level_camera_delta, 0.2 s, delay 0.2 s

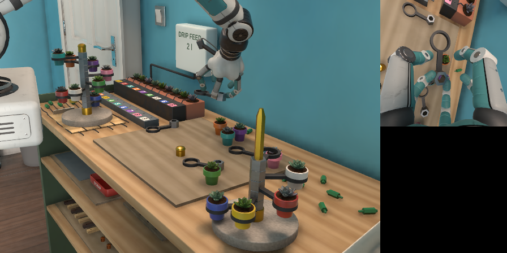R 88 327 1287, -15 82 55, 99 16 3, 64, tips 0 -45 147, 42 -14 147, 26 36 147, -12 29 148, -21 -10 146. Camera 504, 0 33 94, 100 0 0

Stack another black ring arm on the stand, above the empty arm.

R511454383500506499485t500499500i501500500m500500500r499488497l507512495
